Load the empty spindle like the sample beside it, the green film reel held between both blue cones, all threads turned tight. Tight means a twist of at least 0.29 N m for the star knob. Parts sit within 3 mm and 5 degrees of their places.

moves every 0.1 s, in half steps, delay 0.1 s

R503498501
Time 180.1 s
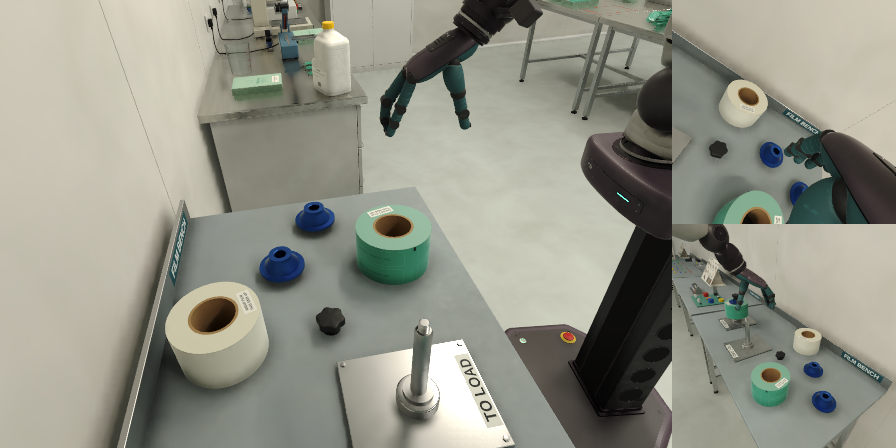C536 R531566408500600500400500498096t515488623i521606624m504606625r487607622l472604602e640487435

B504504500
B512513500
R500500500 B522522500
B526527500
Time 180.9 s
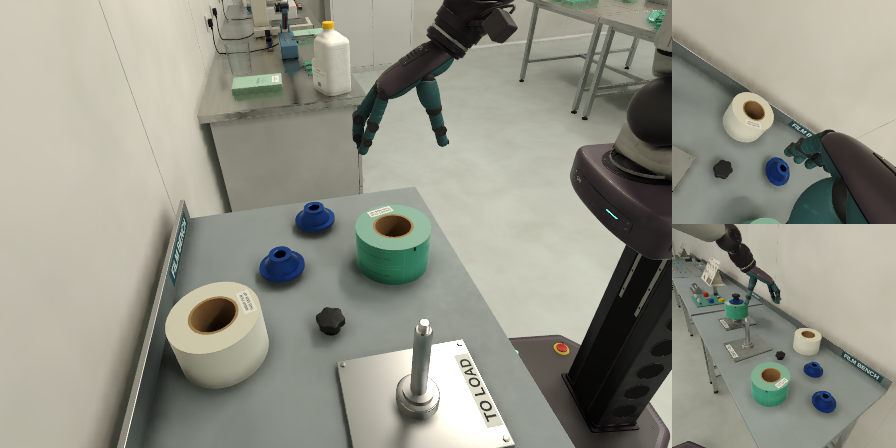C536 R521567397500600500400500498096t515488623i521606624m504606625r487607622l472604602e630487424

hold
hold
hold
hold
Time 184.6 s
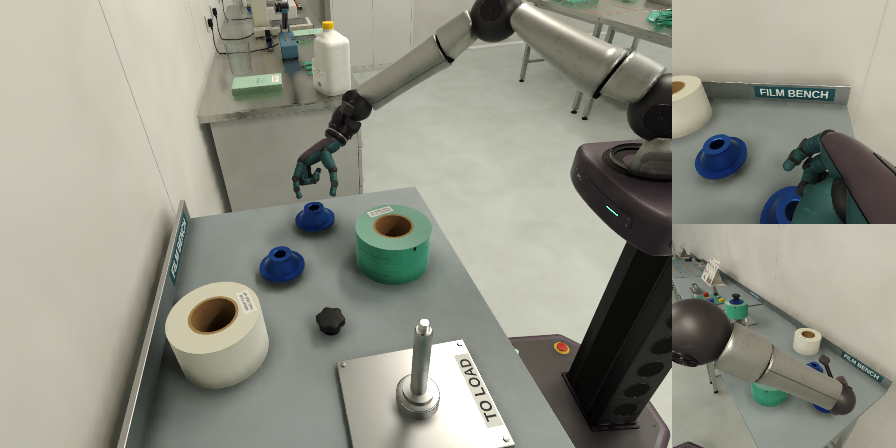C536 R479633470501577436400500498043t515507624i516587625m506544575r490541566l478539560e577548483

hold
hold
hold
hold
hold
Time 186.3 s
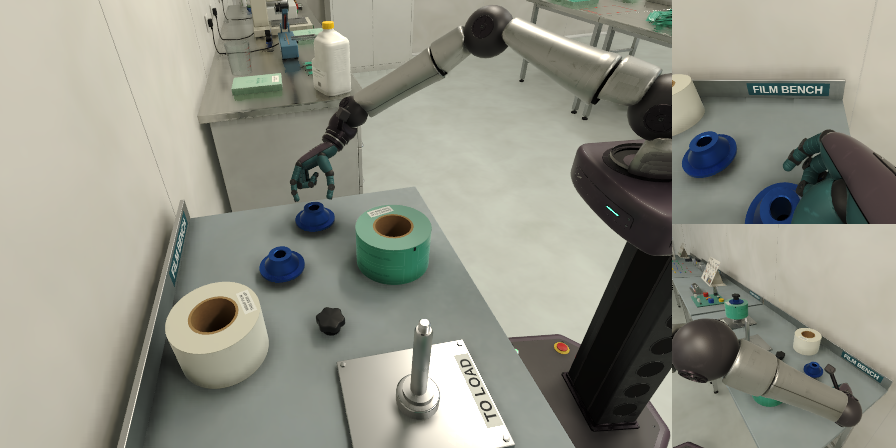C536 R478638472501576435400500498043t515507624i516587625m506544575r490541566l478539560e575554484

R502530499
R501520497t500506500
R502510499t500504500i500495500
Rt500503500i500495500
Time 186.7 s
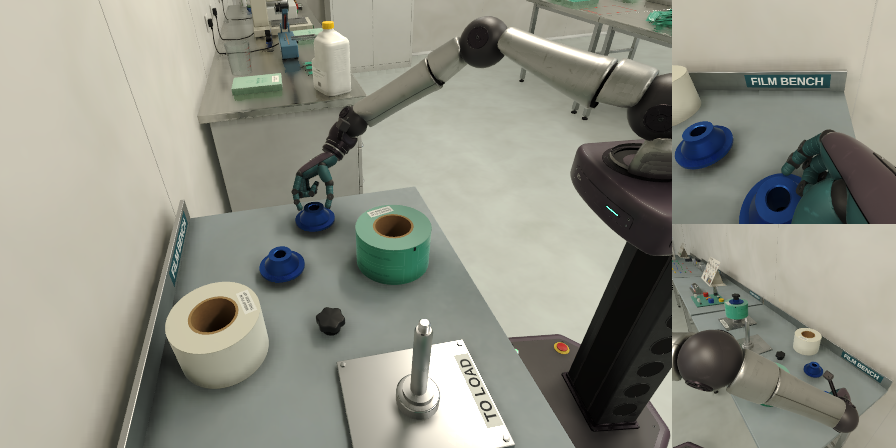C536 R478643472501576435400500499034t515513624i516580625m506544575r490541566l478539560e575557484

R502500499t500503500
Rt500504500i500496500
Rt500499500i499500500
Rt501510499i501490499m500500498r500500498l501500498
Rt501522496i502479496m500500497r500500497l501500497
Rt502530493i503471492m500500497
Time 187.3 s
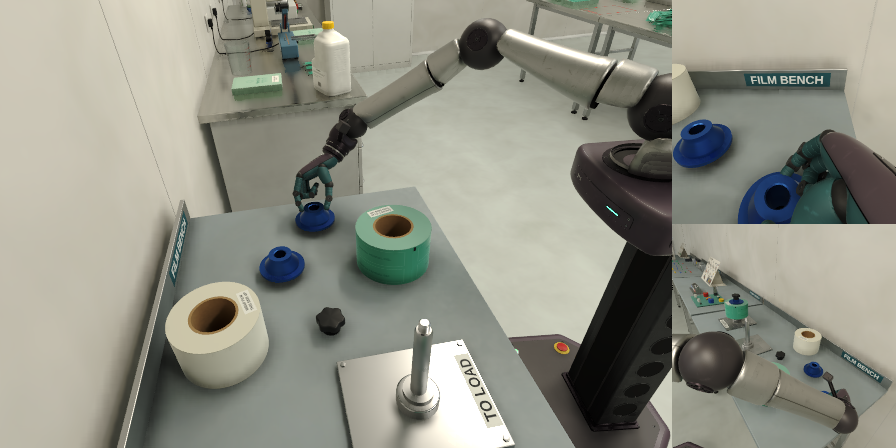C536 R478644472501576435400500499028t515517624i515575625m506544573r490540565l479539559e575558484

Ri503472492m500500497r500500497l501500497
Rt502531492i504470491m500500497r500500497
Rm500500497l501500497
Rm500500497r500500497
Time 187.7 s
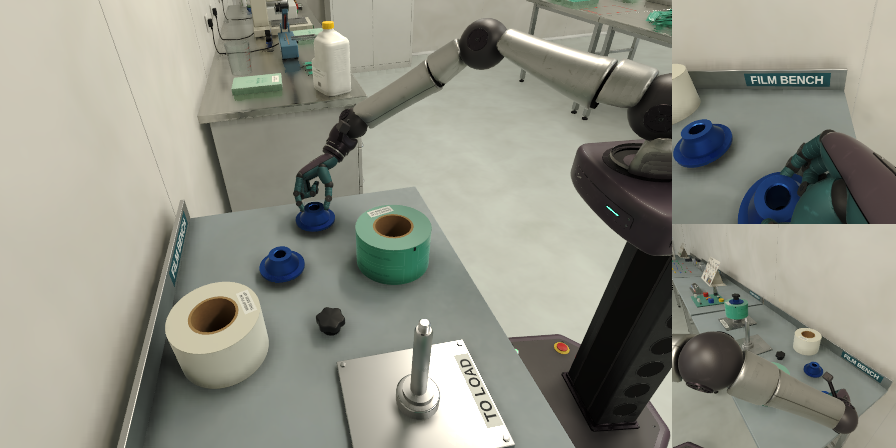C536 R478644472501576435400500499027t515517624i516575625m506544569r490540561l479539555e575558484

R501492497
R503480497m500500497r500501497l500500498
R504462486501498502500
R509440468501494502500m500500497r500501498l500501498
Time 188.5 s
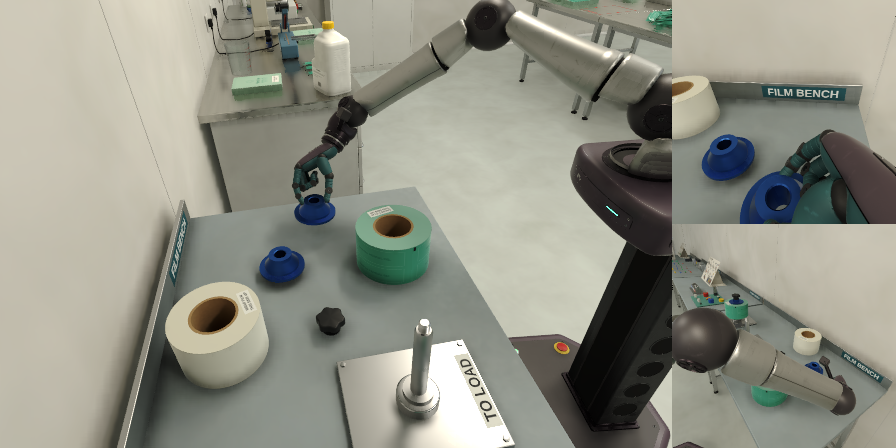C536 R480630460505576436400500492027t513517624i516575625m506545564r490542556l479540552e577544481

R527410382500476500500t506531492m500501499r500502499l500501499
R530414379500474500500
R533420376500470500500
R539424374500468500500
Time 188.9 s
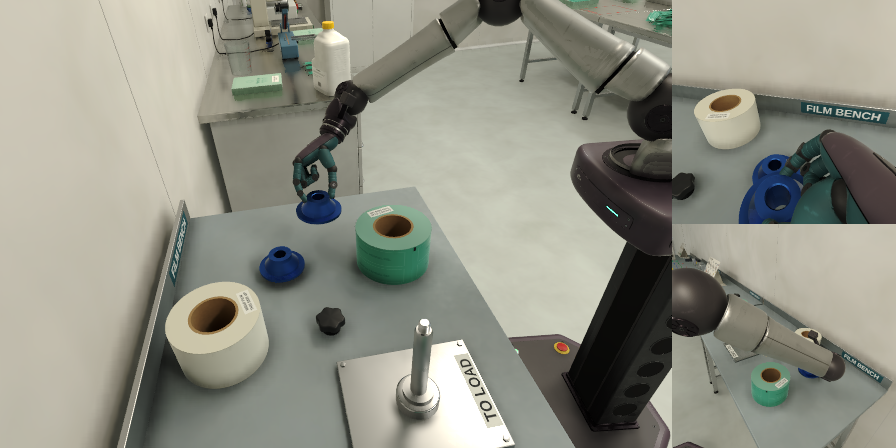C536 R484616441514577437402500478028t515517624i516575625m506546563r490543556l478541551e578532474

R543428373500466500500
R545430372500464500500
R547434371500464500500
R547438371500464500500
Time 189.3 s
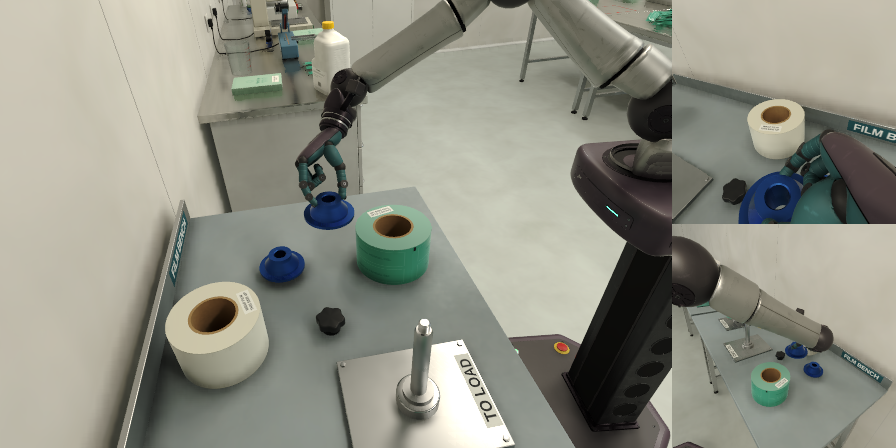C536 R491605421526577441408500460028t515517624i516575625m506546563r490543556l478541551e579524467

R550440368498464501500
R551444370500462500500
R554446367500462500500
R554450367500464500500
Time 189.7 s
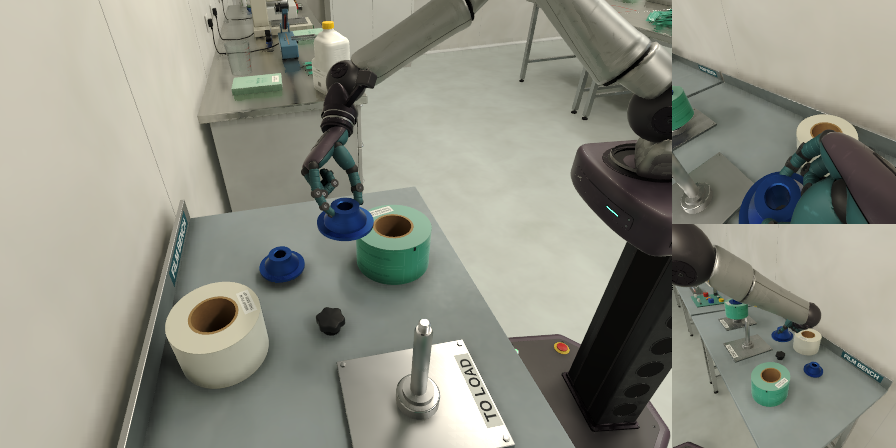C536 R499597399537577448419500442028t515517624i516575625m506546563r490543556l478541551e578519458

R556454366499466498500
R556458366497468499500
R558466366498470501500
R557474364498472501500
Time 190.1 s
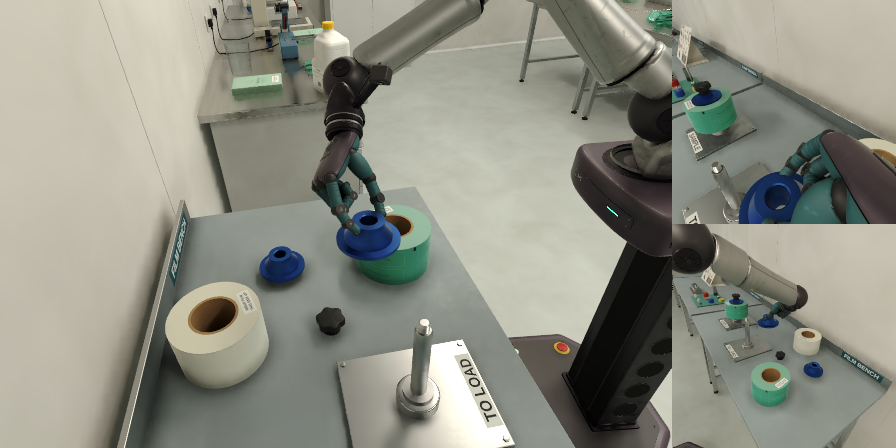C536 R507590378546576455431500428028t515518624i516575625m506546563r490543556l478541551e577517450

R558486366500474500500
R557498370500478500500
R552510380500482500500
R547520397500486500500
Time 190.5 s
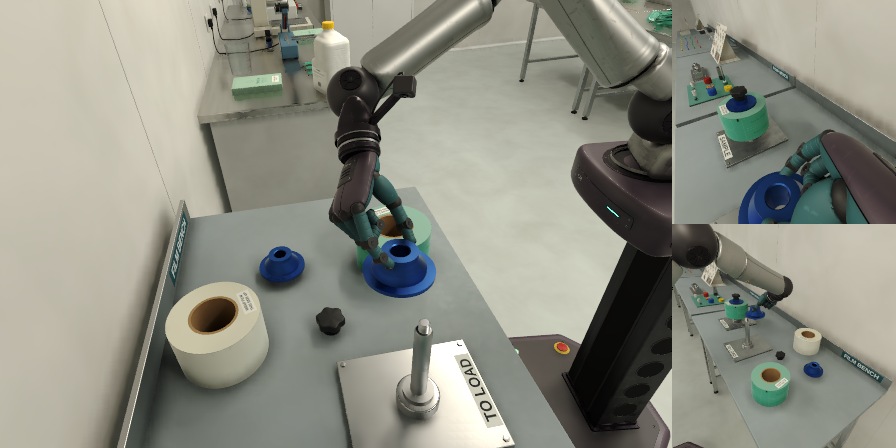C536 R516589357552576462441500419028t515518624i516575625m506546563r490543556l478541551e574517441

R535522426500490500500
R522516457
hold
hold
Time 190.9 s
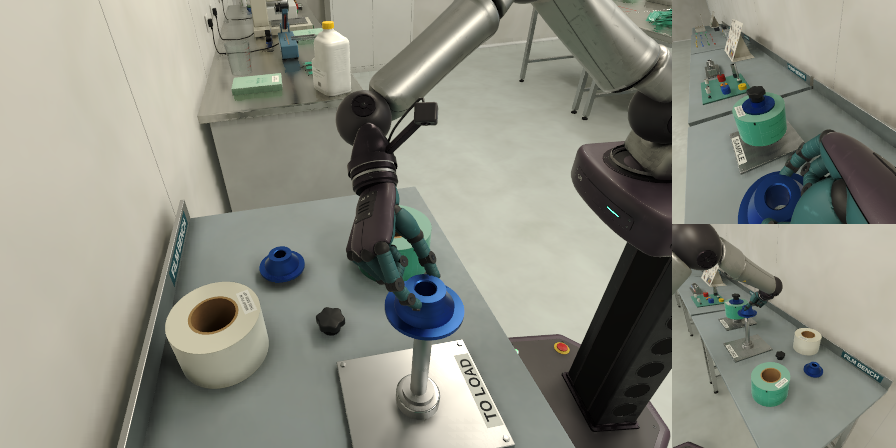C536 R520593347554576464445500417028t515518624i516575625m506546563r490543556l478541551e572518436

hold
hold
hold
R502496506
R502496508
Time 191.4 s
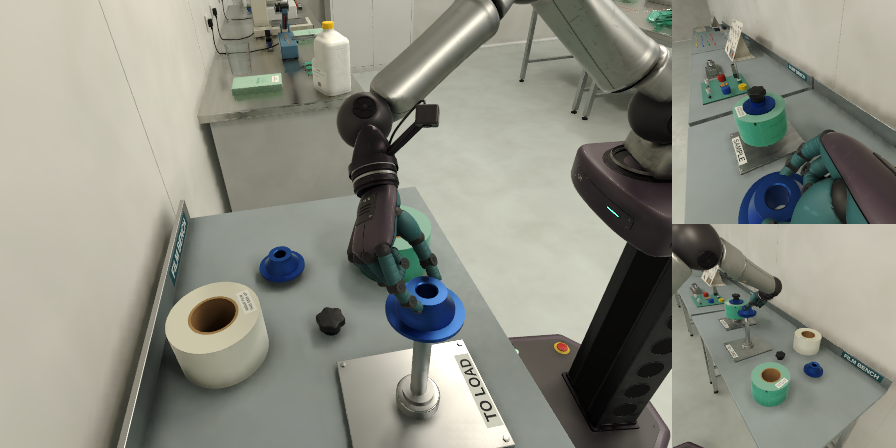C536 R520593347554576464445500417028t515518624i516575625m506546563r490543556l478541551e572519436

hold
hold
Rt506531491l500501500
hold
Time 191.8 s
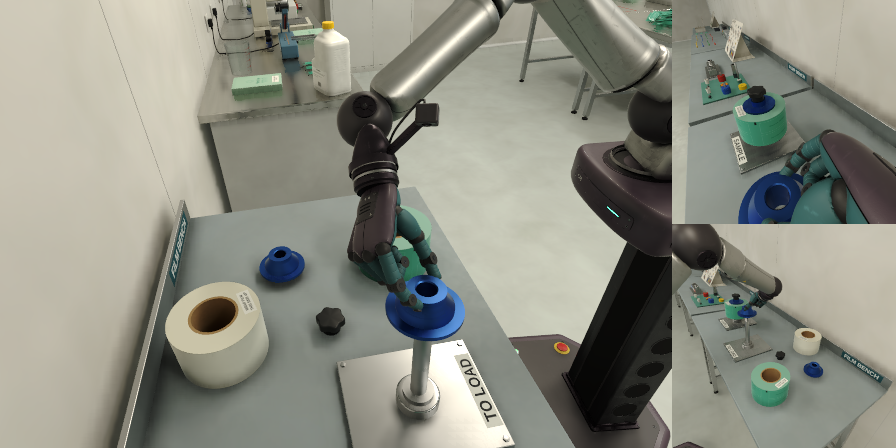C536 R520593347554576464445500417028t515517624i516575625m506546563r490543556l478541551e572518436

hold
R503504501
R503512501501500497500t502530492
R503524501
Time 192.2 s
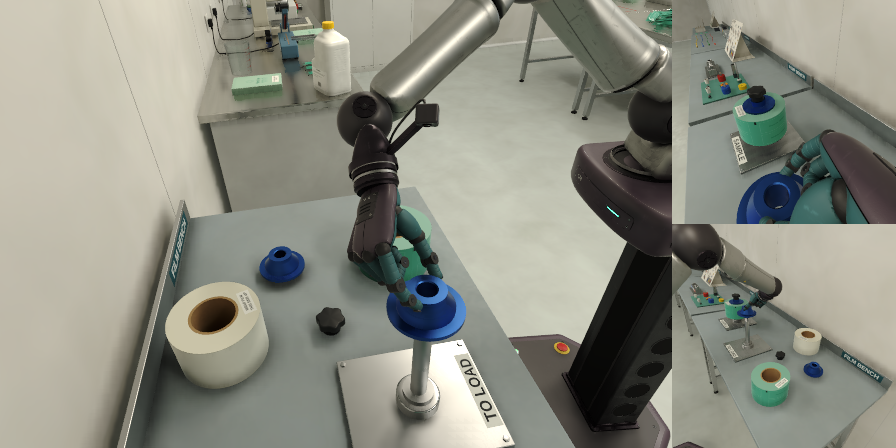C536 R520594347554576464445500417027t517518624i516575625m506546563r490544556l478542551e571519436

R503530501
R503534503
R503538503
R501546504
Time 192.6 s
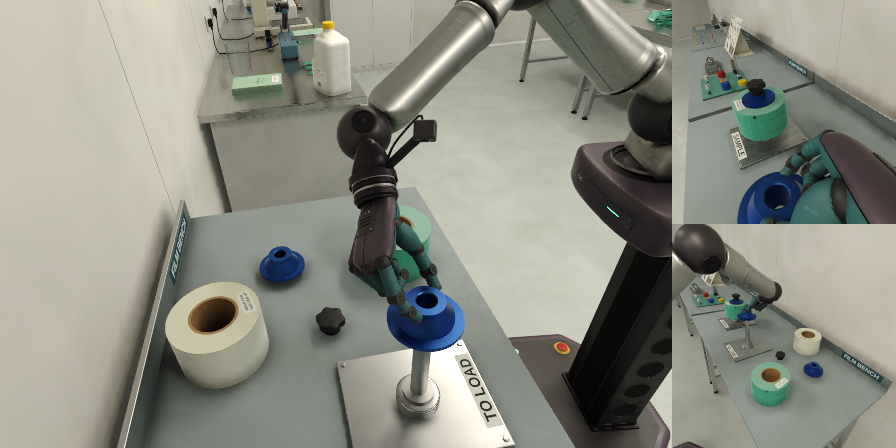C536 R520599347555576465445501417027t516518624i516575625m506546563r490544556l478542551e569521436

R501556504
R501570502
R503580501
R503588501
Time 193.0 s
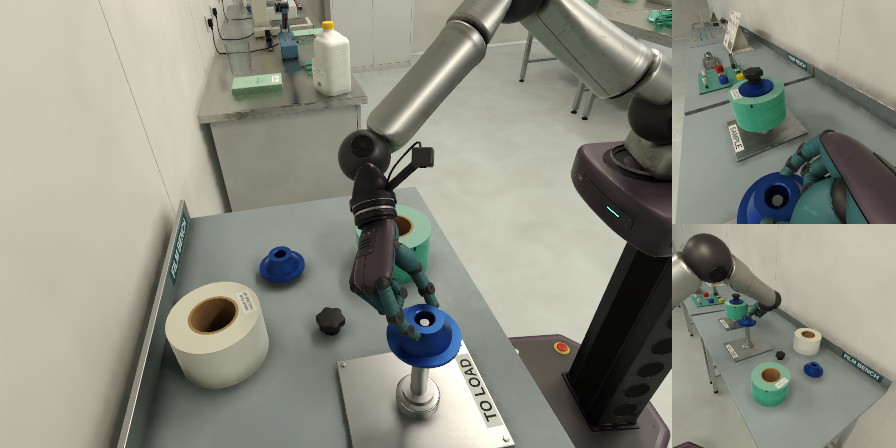C536 R520610347555576465445501417028t516518624i516575625m506546563r490544556l478542551e565527437

R503592501e467556496
R503588501e468556493
R503580501e471554495
R503568501e475548495
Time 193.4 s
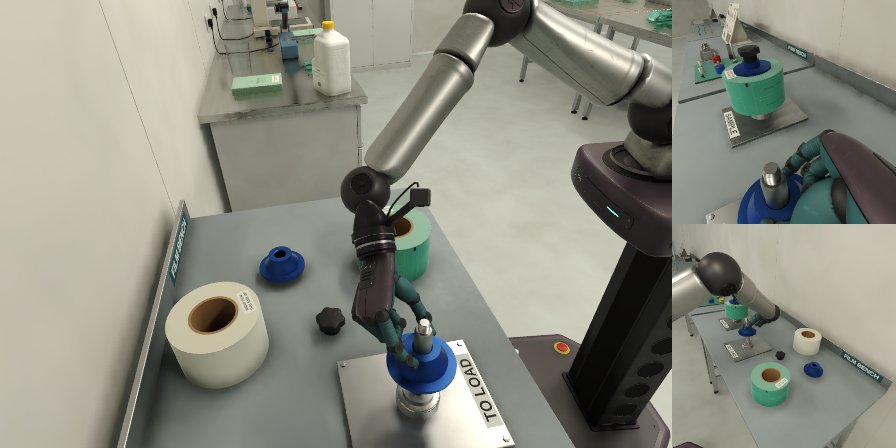C536 R520624347555576465445501417028t516517624i516575625m506546563r490544556l478542551e561536436

R503554501e482538495
R501538502
R503526501t502523495i502477495
Rt501508499i501492499
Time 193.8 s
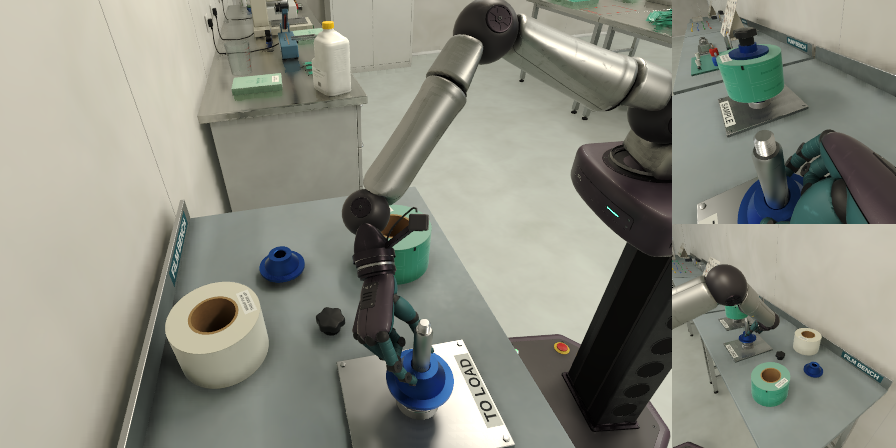C536 R520632347555576465445501417028t516517624i516575625m506546563r490544556l478542551e558541436

R503506501t500499500i500501500
Rt500497500i500503500
Rt500496500i500505500
R501498502t500492500i500509500m500499505r500498504l501498503
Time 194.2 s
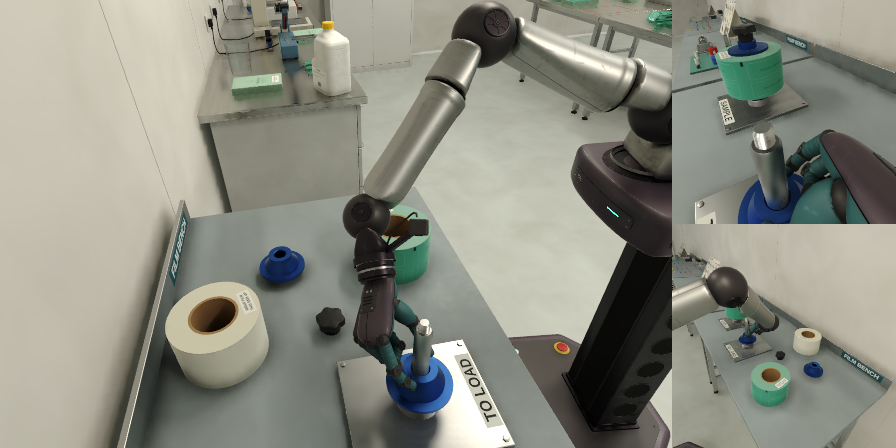C536 R521633347555576465445501417033t516514624i515578625m506546563r490544556l478542551e558541436

Rt500494500i500506500m500499506l500499503
Rt500497500m500500506r500498506l501498506
Rm500500506r500499503l500499503
Rt500501500m500499505l501498503
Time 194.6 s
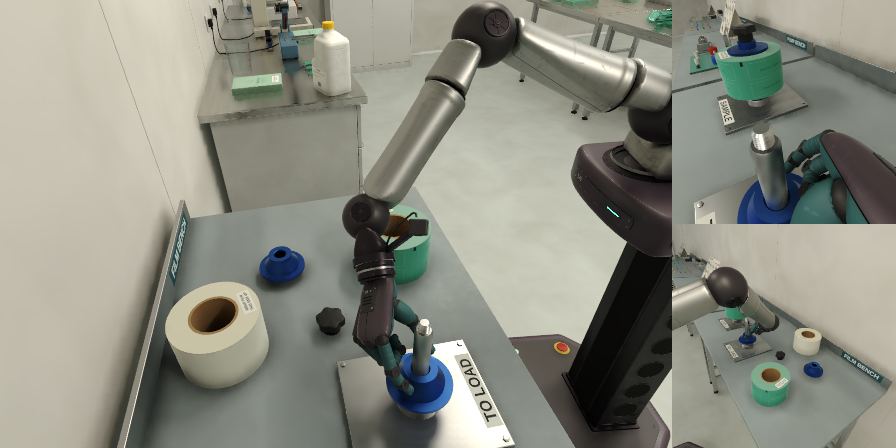C536 R520633347555576465445501417041t515509624i515584625m506545570r490541561l478540556e558542436

Rm500499504r500500502l501499503
hold
Rm500500501r500500502
Rr500500502l500500501
Rr500500502
R497492505t500496500i500504500
R490480509r500499501
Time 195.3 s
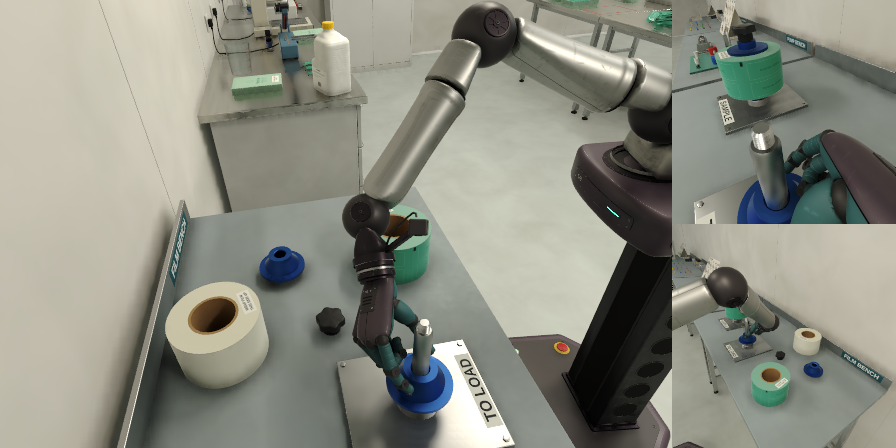C536 R520633347555576465445501417040t515509624i515584625m506544574r490541565l479539559e558541436

R476464518
R466448524
R460440540503496501500
R464440558509492508500
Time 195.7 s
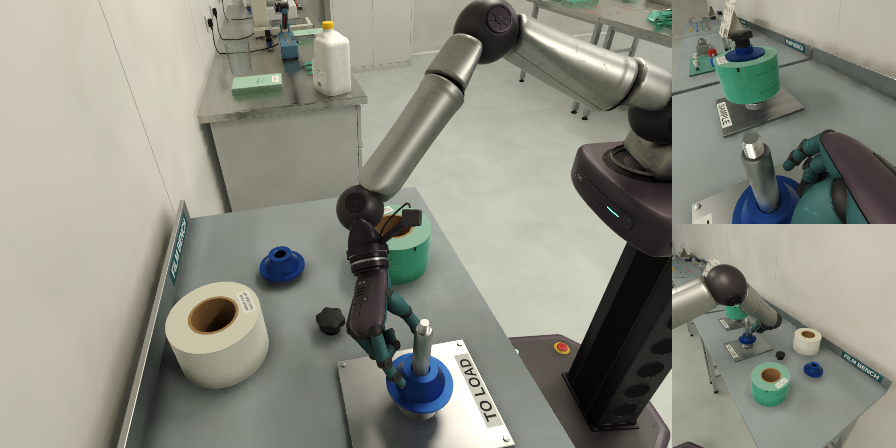C536 R516628350555576465445501417045t515506624i515588625m506544574r490540566l479539559e559539436

R474448582517486513500
R485460604523482520500
R494470619528478522500
R502480632531474526500
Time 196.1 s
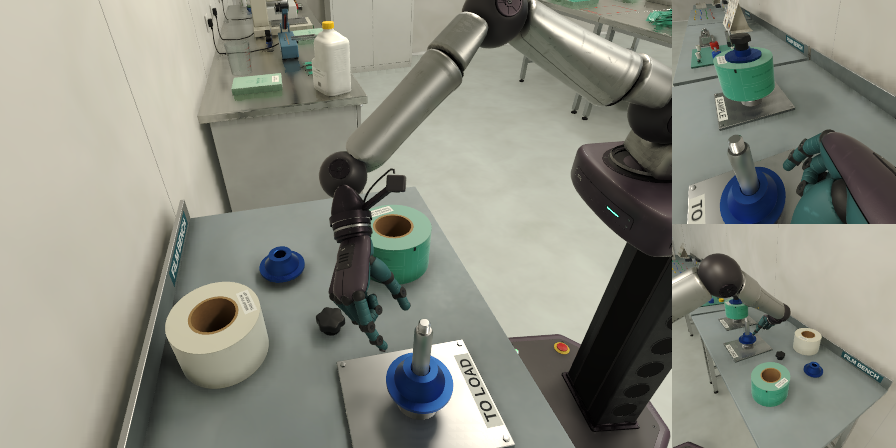C536 R512620363551583476451505413045t515506624i515588625m506544574r490540566l479539559e563531438

R507486639534474527500
R512494641534474529500
R518498641535476531500
R522504640536476533500
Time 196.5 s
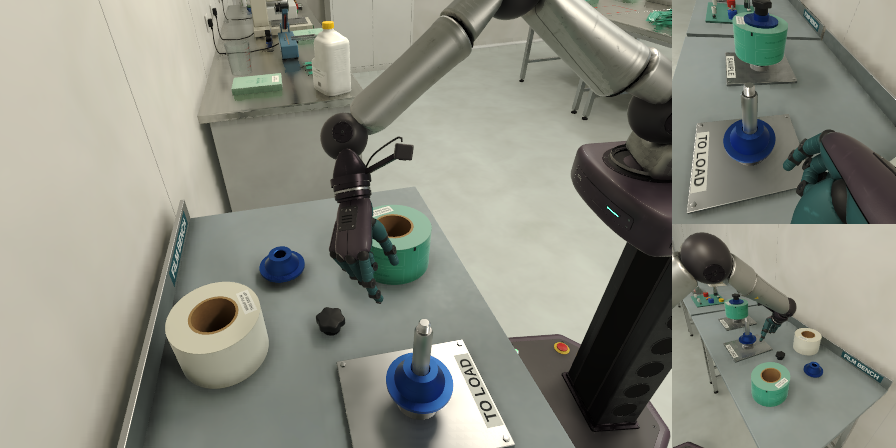C536 R513619385539592498461515409045t515506624i515588625m506544574r490540566l479539559e571521442

R525506635534478533500
R526510626533480531500
R523510610528482529500
R521510592525484526500
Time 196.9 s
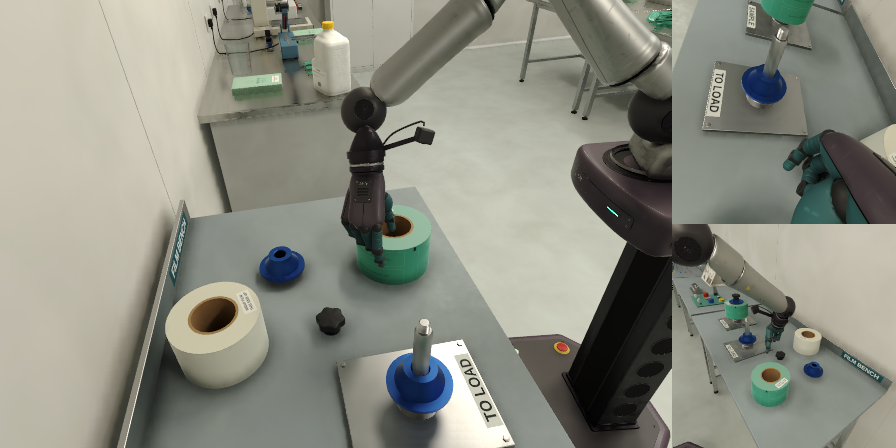C536 R516620408521596520469526409045t515506624i515588625m506544574r490540566l479539559e580512445

R515506567519488519500
R510504539
R506500517
hold
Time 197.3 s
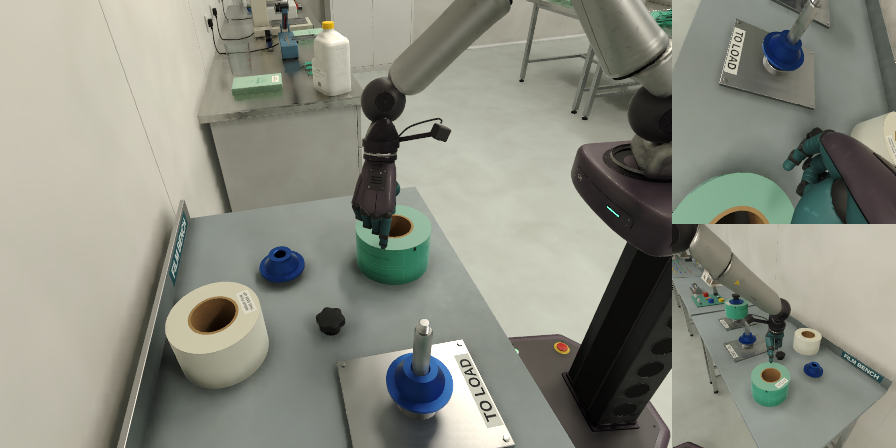C536 R517622418510595530471532410045t515506624i515588625m506544574r490540566l479539559e584509446

hold
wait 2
Rt500498500i500503500m500500504r500500501
Rt500492500i502509500m499503521r500499514l501499504
Rt500487499i504511500m498524542r498511539l501501527
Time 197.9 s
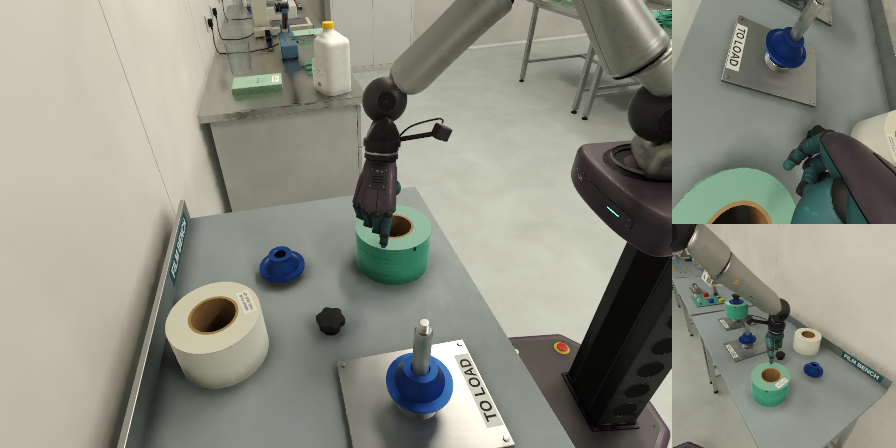C536 R517622419510595531471532410049t515503625i516591626m506543581r490539569l479538560e584509446

Rt500485498i505511499m498548544r497544553l497525547
Ri504508499m499557528r496564540l492560539
Ri502507499m500534511r499549517l492562516
Rm500518500r501526501l497536498
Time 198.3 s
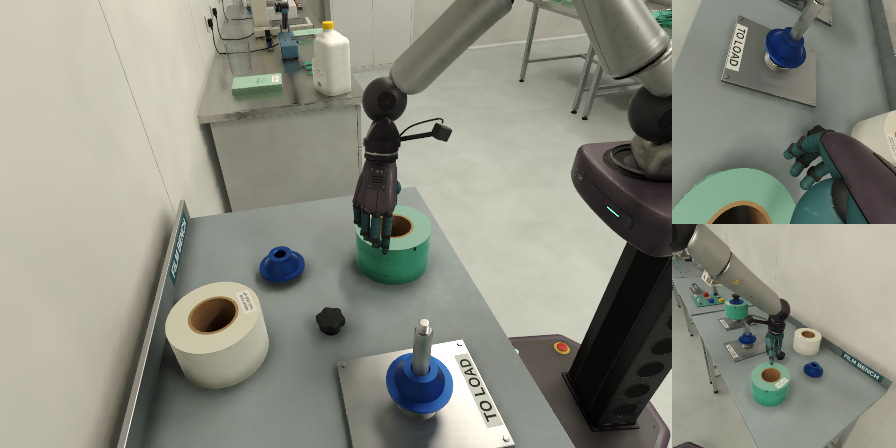C536 R517622419510595531471532410096t515489623i521605624m504598626r487595624l472589609e584509446

Rt500499500m500508499r501511498l500513495
Rm500506499l500505497
R503504501t500515502i500492501m500491500r500494499l500489504
R503518501t500518502i500488501m500487501r500489500l500495503
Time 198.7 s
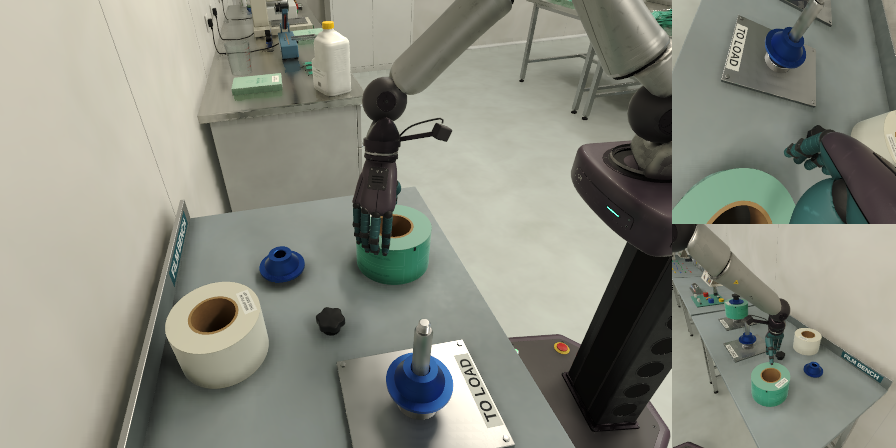C536 R517622419510595531471532410096t515491623i521602625m504604625r488604622l472599605e584509446

R503538501t500516501i500490500m500488500r500489500l500491504
R503560501t500505500i500494499m500489500r500489500l501494502
R503574501t500504500i500493499m500495500r500496500
R503578501i500497500m500495500r500496500l500497501
